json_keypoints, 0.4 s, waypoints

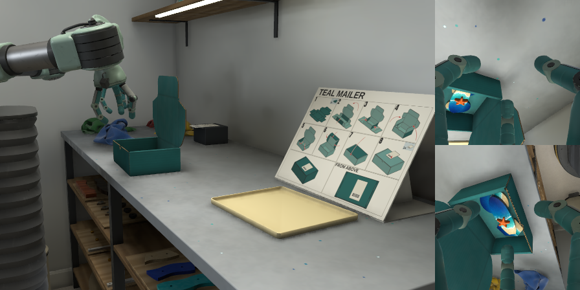R 432 -137 190, 23 12 -97, -64 77 -6, 71, tips 0 -44 146, 38 22 146, -38 22 147. L 520 263 176, 23 -8 -97, 47 88 3, 71, tips 0 44 147, 38 -22 147, -38 -22 147. Base. Camera 172 -1440 330, 40 90 -18, 92 -40 0
{"right": {"points": [405.1, -151.0, 305.6, 461.5, -171.8, 192.1, 403.1, -101.7, 187.1], "thumb": [0.0, -43.9, 146.2], "index": [37.7, 21.6, 146.4], "middle": [-37.9, 21.9, 146.8]}, "left": {"points": [493.2, 273.1, 292.0, 541.6, 303.1, 177.0, 498.7, 222.9, 174.0], "thumb": [0.0, 43.7, 147.1], "index": [37.7, -21.6, 146.6], "middle": [-37.5, -21.8, 146.8]}, "base": [0.0, 0.0, 0.000]}

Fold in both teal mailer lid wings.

{"right": {"points": [455.5, -260.1, 338.9, 543.3, -235.1, 248.5, 461.4, -201.0, 225.0], "thumb": [0.0, -44.1, 146.3], "index": [37.6, 21.5, 146.5], "middle": [-38.3, 21.5, 146.8]}, "left": {"points": [516.7, 257.9, 310.4, 601.2, 248.2, 214.2, 526.6, 198.1, 197.2], "thumb": [0.0, 43.8, 147.1], "index": [38.5, -22.1, 146.6], "middle": [-37.7, -22.1, 146.7]}, "base": [0.0, 0.1, 0.000]}
